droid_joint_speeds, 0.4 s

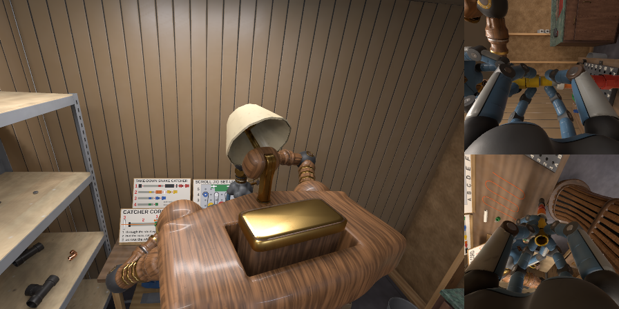R joints 39 99 -71 139 110 -96 -43, 404 -83 414, 1 0 -100, -82 57 -1, 22, tips 0 -21 178, 21 -1 178, 1 21 178, -22 0 178. L joints 56 47 -92 118 132 -65 -25, 408 -74 351, -51 -86 0, -62 36 -70, 33, tips 0 23 177, 28 0 178, 0 -30 178, -24 -2 178. Torso joints 433. Base. Camera -453 298 1127, 86 -33 -39, -33 -94 5

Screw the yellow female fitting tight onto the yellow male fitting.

[0.09, 0.28, -0.12, 0.01, 0.08, 0.30, 1.81, 0.96, 0.000, 0.000, 0.000, -0.003, -0.001, -0.003, 0.000, 0.000, 0.000, 0.000, 0.000, 0.000, 0.00, 0.00, 0.00, 0.00, 0.00, 0.00, 0.00, 0.91, 0.003, 0.007, 0.002, 0.006, 0.005, 0.003, -0.004, -0.008, 0.003, -0.010, -0.003, 0.005, -0.001, 0.000, 0.000, 0.000]
